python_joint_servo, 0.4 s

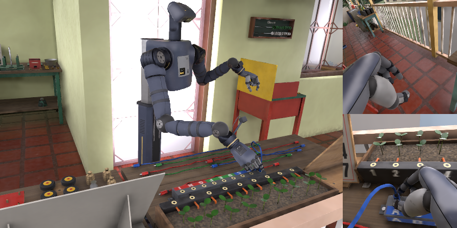R joints 23 13 4 80 18 -50 46, 689 -299 54, 44 50 -74, 76 -64 2, 0, tips 14 37 124, 17 59 127, 6 45 63, -10 43 56, -22 42 51. L joints -21 47 32 140 33 -81 62, 417 414 213, 36 -15 -92, -74 -65 -18, 15, tips 15 -26 124, 15 -67 125, 6 -43 75, -10 -40 66, -21 -39 60. Torso joints 719. Base. Camera 919 -1349 611, -51 80 -32, 83 55 4
right.servo_j([0.397, 0.223, 0.077, 1.399, 0.317, -0.872, 0.798])
right.gripper.move(0.000)
right.move_thumb(0.014, 0.037, 0.124)
right.move_index(0.017, 0.059, 0.127)
right.move_middle(0.006, 0.045, 0.063)
right.move_ring(-0.010, 0.043, 0.056)
right.move_little(-0.022, 0.042, 0.051)
left.servo_j([-0.361, 0.824, 0.565, 2.447, 0.570, -1.422, 1.086])
left.gripper.move(0.015)
left.move_thumb(0.015, -0.026, 0.124)
left.move_index(0.015, -0.067, 0.125)
left.move_middle(0.006, -0.043, 0.075)
left.move_ring(-0.010, -0.040, 0.066)
left.move_little(-0.021, -0.039, 0.060)
torso.move(0.719)
base.move(0.000, 0.000, 0.000)

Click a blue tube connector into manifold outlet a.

right.servo_j([0.411, 0.225, 0.078, 1.391, 0.322, -0.900, 0.801])
right.gripper.move(0.006)
right.move_thumb(0.015, 0.033, 0.124)
right.move_index(0.016, 0.065, 0.126)
right.move_ring(-0.011, 0.044, 0.056)
left.move_index(0.015, -0.068, 0.125)
left.move_ring(-0.010, -0.040, 0.065)
